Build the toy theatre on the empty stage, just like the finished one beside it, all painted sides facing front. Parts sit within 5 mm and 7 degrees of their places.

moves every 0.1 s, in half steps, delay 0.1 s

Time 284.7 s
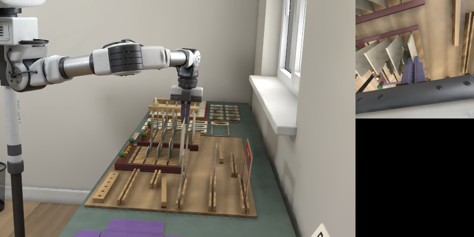C512 R509592666496600499600504493002e465529589

hold
hold
R500502500
hold
hold
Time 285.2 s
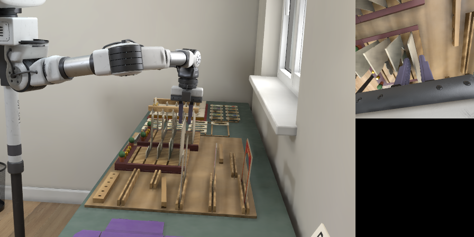C512 R509593666496600499600504493020e465529589

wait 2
R500478500500500500505
R499456496
R499442480
R498448458
R500466425
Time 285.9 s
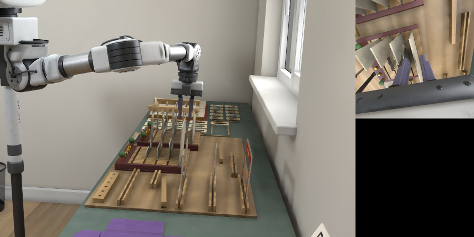C512 R509584664496600499600504493025e463524586

R498488399
R498500383500500498500
R497504381
R497504381
R497504381
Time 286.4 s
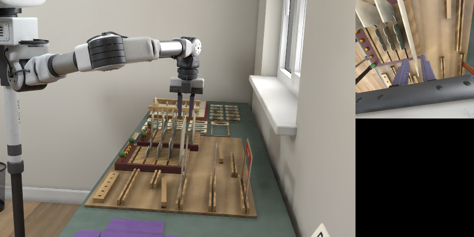C512 R509582638497600500600503493025e450524567

R497502379498500498500
R497502379
R497502381
R497504381500500500500
R499504381
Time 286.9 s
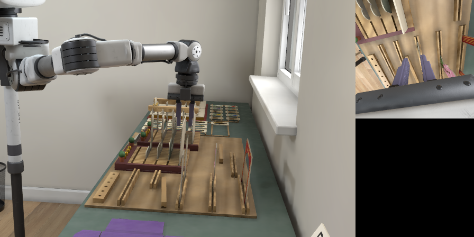C512 R508582605498600499600502493025e435525553

R497502379500500498500
R497502381
R497502381
R498504385
R497504391
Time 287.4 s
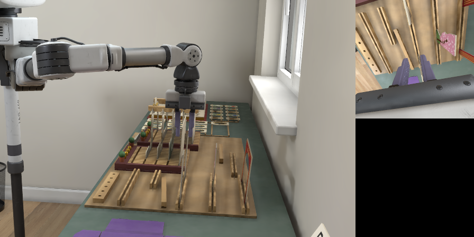C512 R508583578499600500600501493025e423528545

R498502413
R498502440
R500500470
hold
R500500498
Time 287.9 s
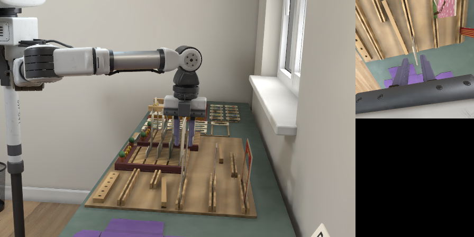C512 R507583562499600500600501493025e419529543

hold
hold
R497520505
R493540505500500498500
R493552505
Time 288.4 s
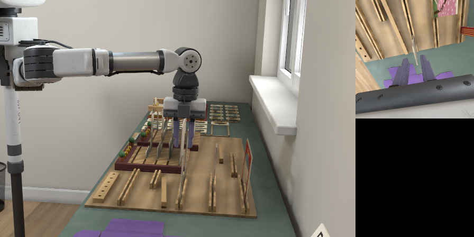C512 R506589562500600499600500493025e419530542

R498546500
R500530500
hold
hold
hold
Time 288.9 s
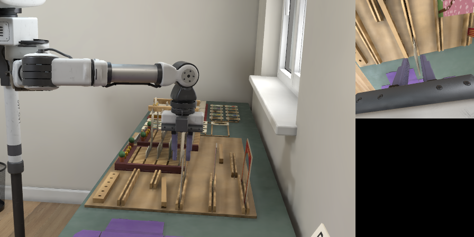C512 R506594562500600499600500493025e418533541

hold
R500500502500500500475
hold
R500500500
hold
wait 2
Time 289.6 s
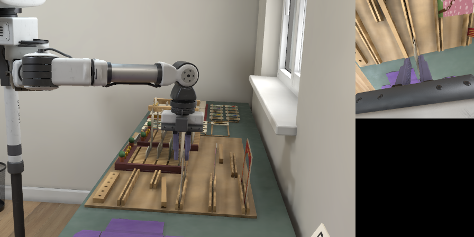C512 R506594562500600499600500493004e418533542

hold
hold
R500478500
R501456504
R499440518
R494444541
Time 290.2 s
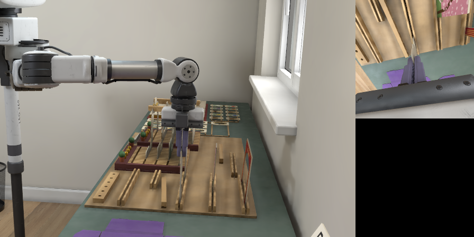C512 R506587563500600499600500493003e418530542

R488462572502500500500
R484486599506500501500
R484500615508500501500
R482502620510500501500
R482502620510500499500
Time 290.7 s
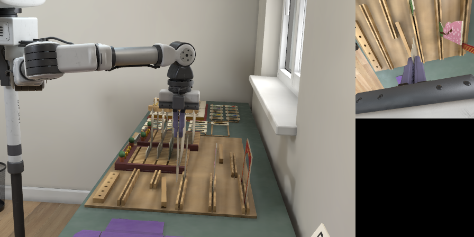C512 R503582584500600503600500493003e422527544

R480502620510500499500
R481502622508500499500
R482502620508500501500
R484502615506500501500
R485502607506500499500
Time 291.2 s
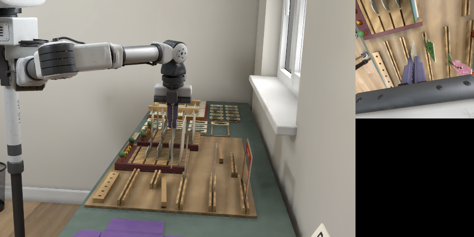C512 R498582617500600510600501493003e431527550

R486502587504500499500
R490502560
R494508531
R497514510
R500512500
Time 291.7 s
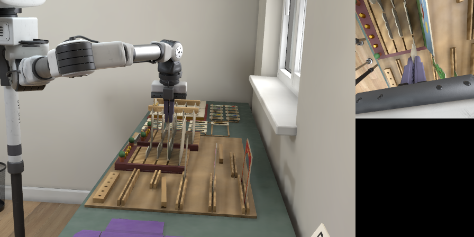C512 R495584630501599511600500492003e437526554

hold
hold
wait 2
R499504506
R499510510
R499516508498498500500
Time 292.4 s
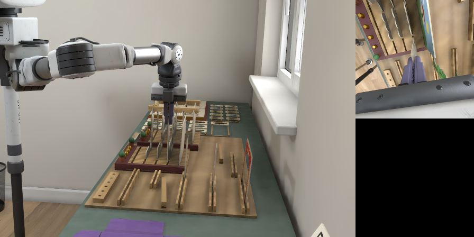C512 R495586631500599512600500493003e438527554

R500516502
R499510494
R499506492
R500510502492502499500
R501518518484500500500
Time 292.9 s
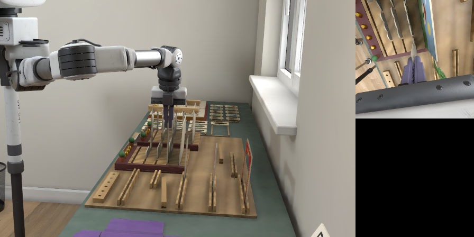C512 R495588631500599511600500493003e438528555

R501522524480500501500
R503520520484500502500
R506512511493500505500
R509506505499500506500
R506502501501500506500
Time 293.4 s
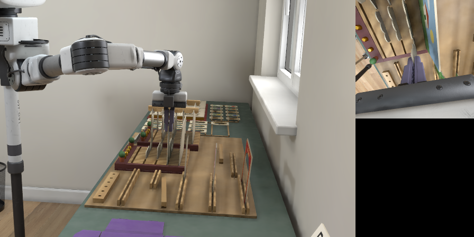C512 R496592635497600498600503493003e446525562

hold
hold
R500502500502500500500
hold
R500502500502500500518
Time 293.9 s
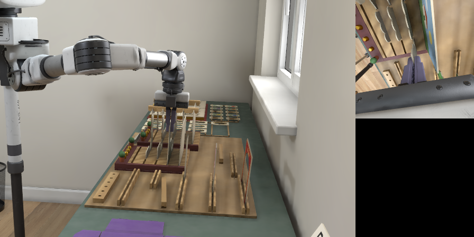C512 R496592635496600498600504493003e446525562

hold
hold
hold
hold
hold
